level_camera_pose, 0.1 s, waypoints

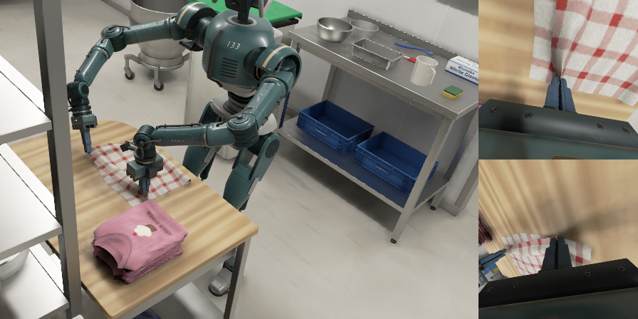R -393 1050 1425, 25 86 -45, -54 51 66, 2. L -165 1054 1242, 1 100 1, 72 -1 69, 2. Base. Camera 1892, 8 58 81, 99 -14 0
R402763606525586455446551566002 L459763560501600501572499569002 B500500500

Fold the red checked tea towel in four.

R400764606525586455446551567000 L457765560500600501572500569000
